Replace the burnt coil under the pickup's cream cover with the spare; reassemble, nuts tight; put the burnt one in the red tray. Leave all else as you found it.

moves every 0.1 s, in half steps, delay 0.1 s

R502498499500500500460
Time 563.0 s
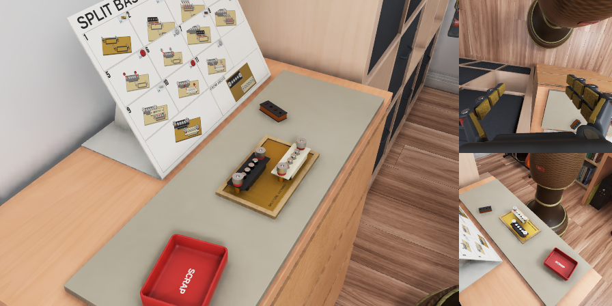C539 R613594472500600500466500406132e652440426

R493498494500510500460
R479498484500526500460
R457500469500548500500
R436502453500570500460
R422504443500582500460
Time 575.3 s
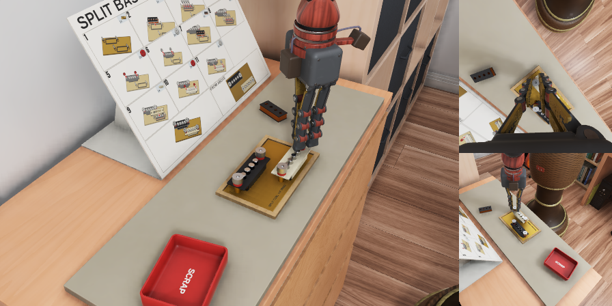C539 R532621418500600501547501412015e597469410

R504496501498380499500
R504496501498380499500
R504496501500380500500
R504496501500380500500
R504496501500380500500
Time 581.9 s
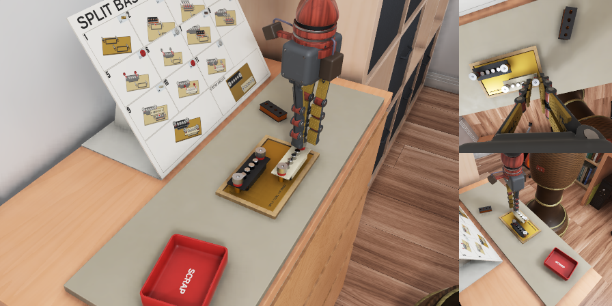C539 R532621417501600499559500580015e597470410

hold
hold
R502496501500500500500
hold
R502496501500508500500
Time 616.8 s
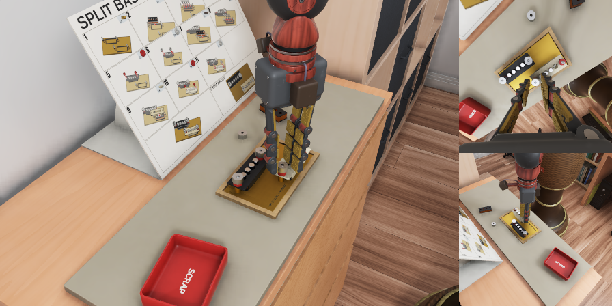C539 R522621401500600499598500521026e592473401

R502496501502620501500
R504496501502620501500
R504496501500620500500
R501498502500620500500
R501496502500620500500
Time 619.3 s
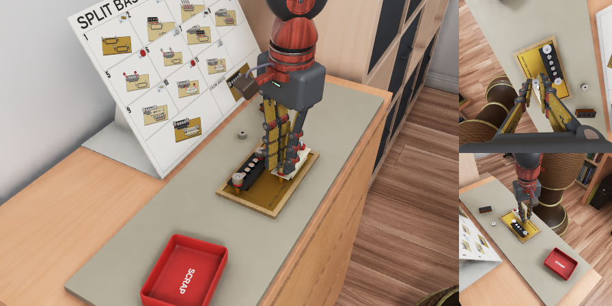C539 R522621401501600500437500577015e592474401

R502496501500382500500
R502496501498380501500
R502496501498380499500
R502496501498380499500
R502496501500380500500
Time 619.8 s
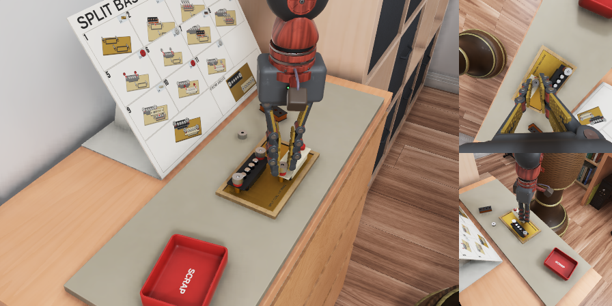C539 R522621401500600501403501474015e592474400

R502496501498380499500
R502496501498380499500
R502496501498380499500
R504496499498380501500
R504496499498380501500
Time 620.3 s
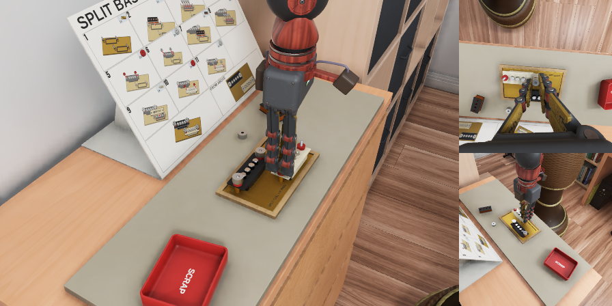C539 R522621401500600501470501405015e592473400

R504496501498380499500
R504496501498380499500
R504496501500380500500
R504496501500380500500
R504496501500380500500
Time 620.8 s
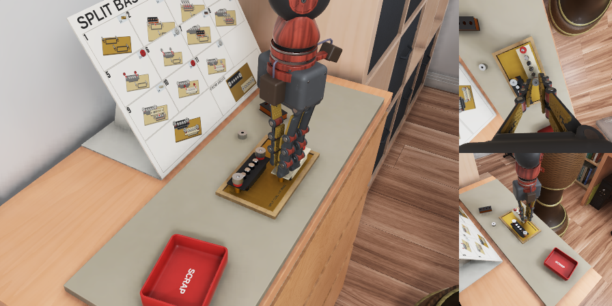C539 R521621401499600500573501432015e593473401

R504496501500380500500
R504496501500380500500
R504496501500380500500
R504496501501380498500
R504496501501380498500
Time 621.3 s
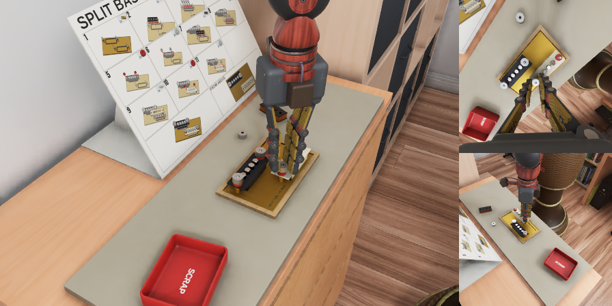C539 R522621401499600500593501536015e593473401

R504496501500380500500
R504496501500388500511
R503496503500430500500
hold
R501496502500496500500
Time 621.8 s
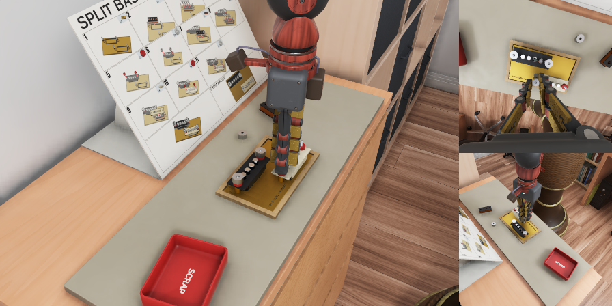C539 R522621401500600500522500598016e593473401

R502496501
hold
R502496501500510500500
R502496501500550500500
R502496501500592500500
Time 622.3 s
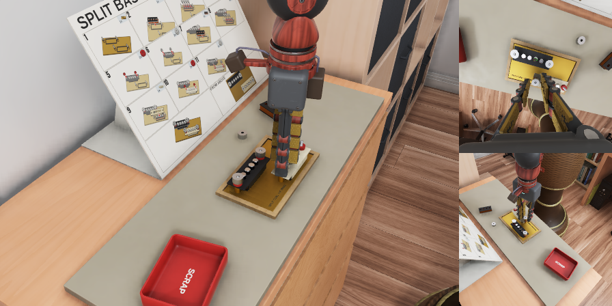C539 R522621401500600500524500597026e592473401

R502496501500614500500
R502496501500618500500
R501496502502620501500
R503496503502620501500
R504498501500620500500
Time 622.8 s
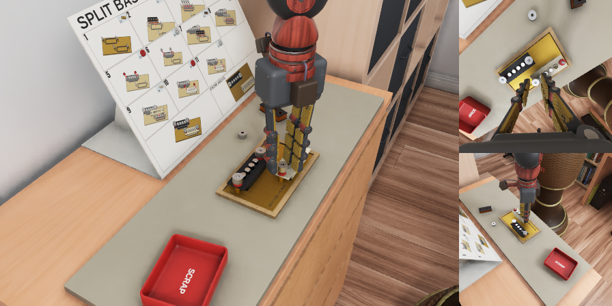C539 R522621401500600500598500522026e593473401

R502498501500620500500
R502496501500620500500
R502496501502620501500
R504496501502620501500
R504496501500620500500
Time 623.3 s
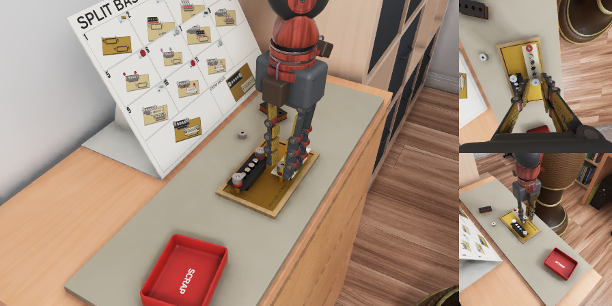C539 R522621401500600500571500429026e593473401

R502496501500620500500
R501496502500620500500
R502496501500620500500
R504496501500620500500
R504496501500620500500
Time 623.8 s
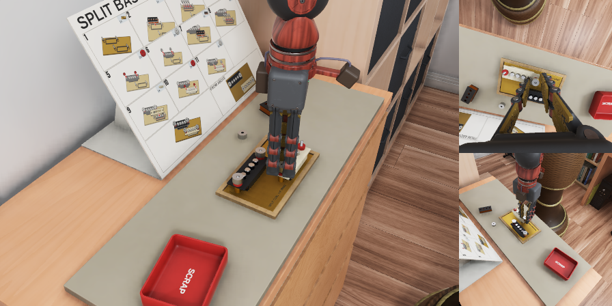C539 R522621401500600500456500410026e593473401

R504498501502620501500
R502496501502620501500
R502496501500620500500
R501496502499620502500
R501496502500620500483
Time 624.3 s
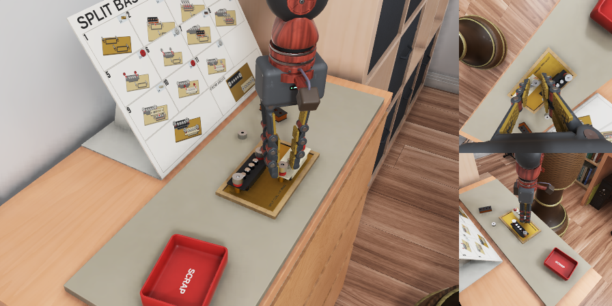C539 R522621401501600500401501489026e592474400

R502496501500618500500
R502496501502608501500
R504496501502568501500
R502496499500516500500
R502498501500456500500
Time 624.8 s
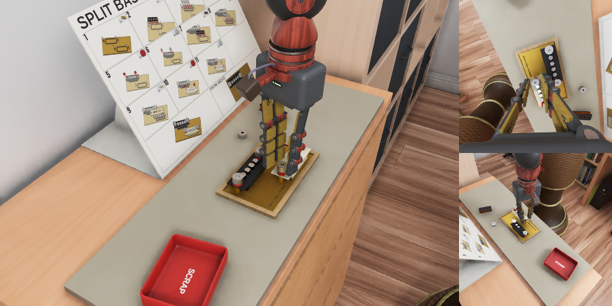C539 R522621401501600500434500575025e592474401

R502498501499408502500
R501496502498386501500
R501496502498380499500
R502496501500380500500
R502496501499380502500
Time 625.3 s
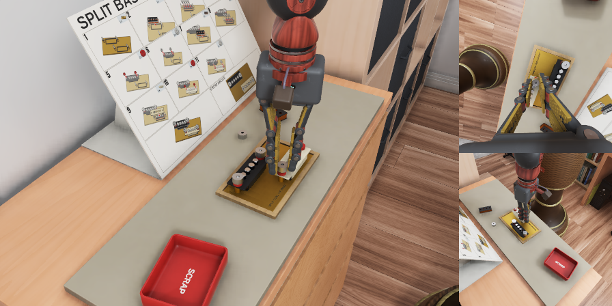C539 R522621401501600500400501496015e592474401

R502496501500380500500
R502496501500380500500
R502496501498380499500
R502496501498380499500
R502496501498380499500
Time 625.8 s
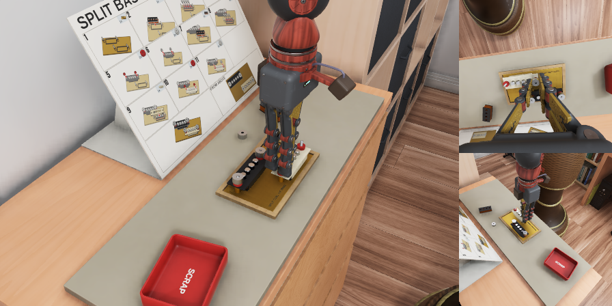C539 R522621401500600501450501413015e593473400

R502496501498380501500
R502496501498380501500
R502496499498380499500
R504496499500380500500
R504496499498380499500
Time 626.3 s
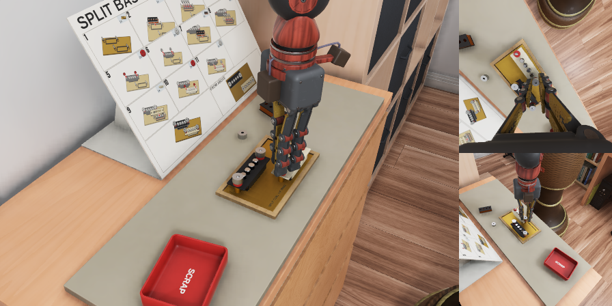C539 R522620401500600500557500417015e593473401

R504496499498380499500
R504496501498380499500
R504496501500380500500
R504496501500380500500
R504494501500380500500
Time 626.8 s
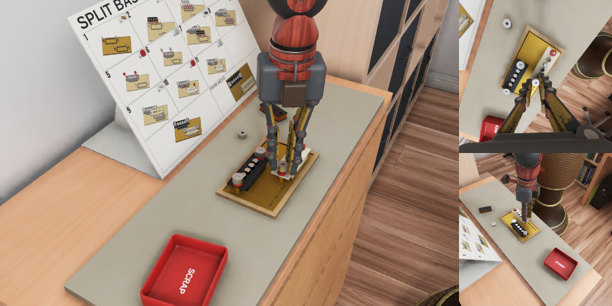C539 R522620401500600500599500515015e593473401

R504492501498380499500
R504490501498380499500
R504490501500390500500
R502492501500432500500
R502494501500476500500
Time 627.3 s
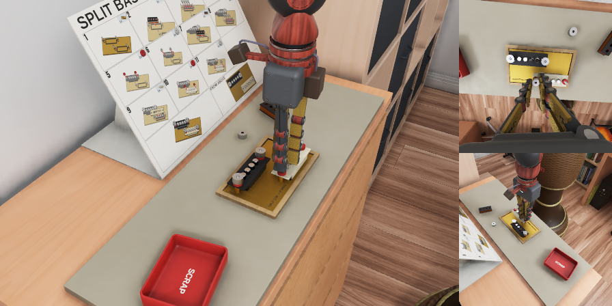C539 R522619401501600500526500597015e593473401

hold
hold
R501488502
R501482502499504502500
R489476509499528502500
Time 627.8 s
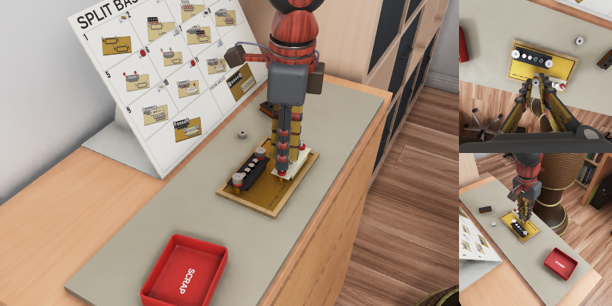C539 R521618401501600500522500598015e593472401

R472478519500558500500
R445484533501586498500
R423494545500602500500
R415498551500594500500
R420498549501572502500
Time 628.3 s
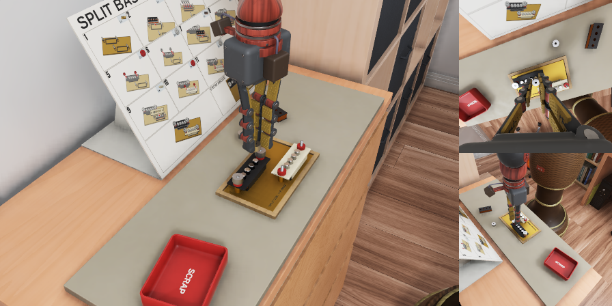C539 R506615410501600499583499556015e586479406

R440502537501540502500
R463508523501514502500
R482520512
R496530505
R504540501
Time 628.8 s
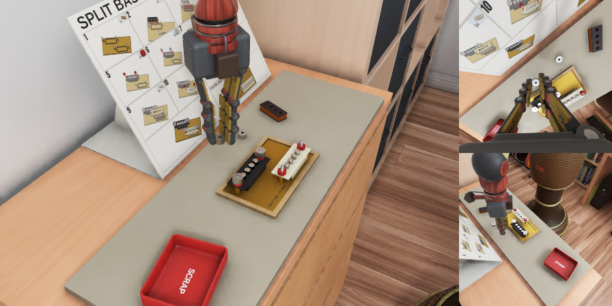C539 R495619416501600500592499540015e580486409

R504544501
R502534501
R502522501
R502506501
hold
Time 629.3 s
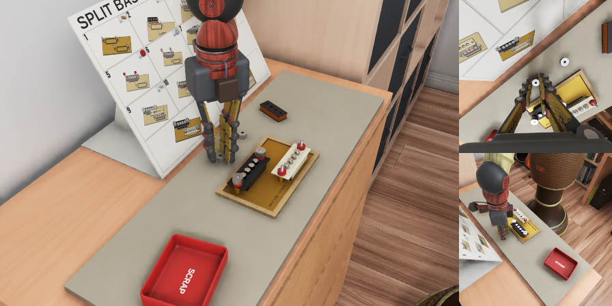C539 R496628416501600500592500540015e578493409

hold
R502498501500500500511
hold
hold
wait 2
R504496501
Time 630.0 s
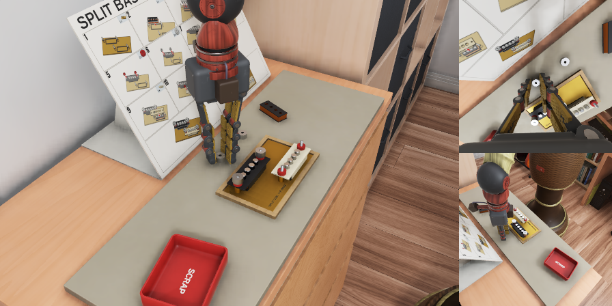C539 R495629416500600500592500540026e577493409

hold
hold
hold
hold
R502490501
R502482501
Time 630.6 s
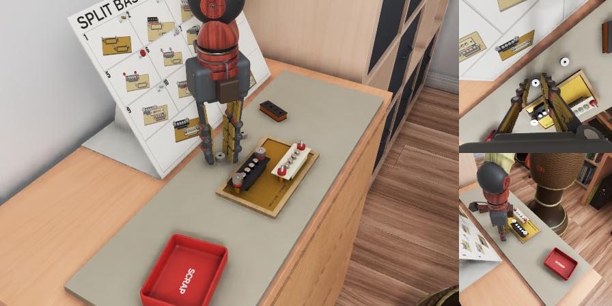C539 R496628416500600500592500540026e578493409

R502470501
R502460501
R502454501
R506454502500506500518
R519462499500528500500
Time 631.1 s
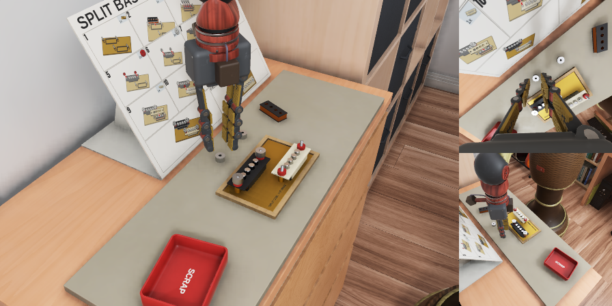C539 R496620416500600500592500539026e580488409

R539476494500558500500
R570490486500586500500
R595498480500602500500
R605500479500594500500
R601502480500574500500
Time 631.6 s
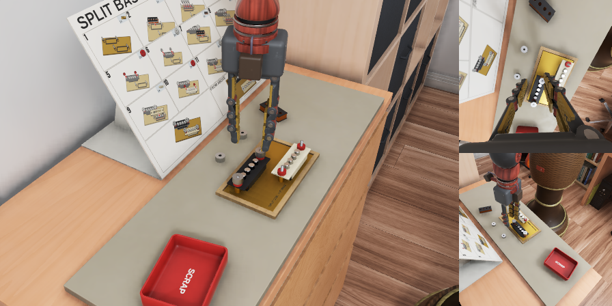C539 R512617412499600500596501473044e588477407

R579502484499540498500
R552502491499514498500
R524500496
R508498500
hold
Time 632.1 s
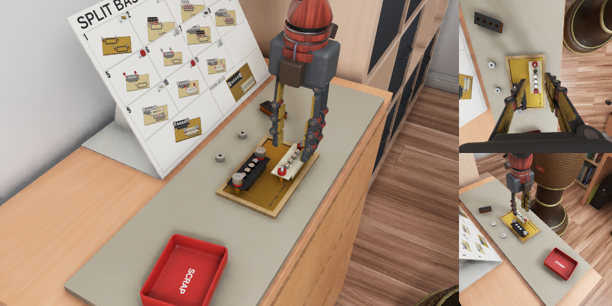C539 R527618409499600500586501448044e597469405

hold
R502500501
R502506501500498500500
R502516501
R501522502
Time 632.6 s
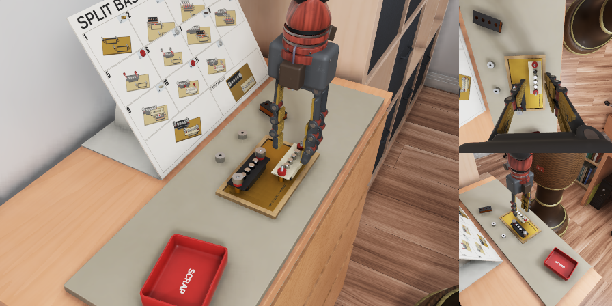C539 R527620409500600500586500449044e595471405

R502522501
R504520501500500500482
R504514501
R504508501
hold
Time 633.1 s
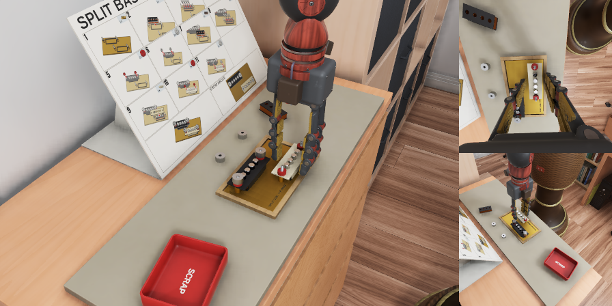C539 R527625409500600500586500449041e593474405

hold
hold
hold
hold
hold
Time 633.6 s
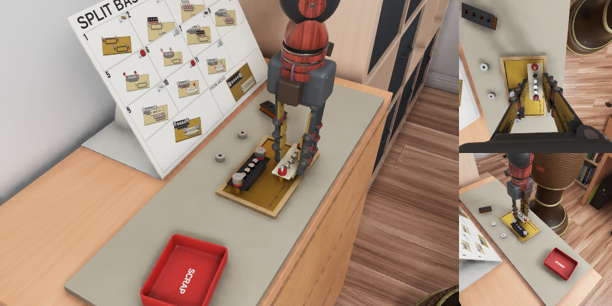C539 R527625409500600500586500449032e593474405

R501488502500500500490
R501476502
R502460501
R502452501
R502454501
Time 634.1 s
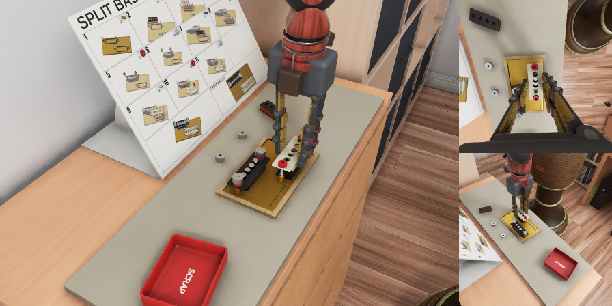C539 R527620409500600500586500449032e595472405

R503466503
R510482515
R519492530
R533496555
R546496575
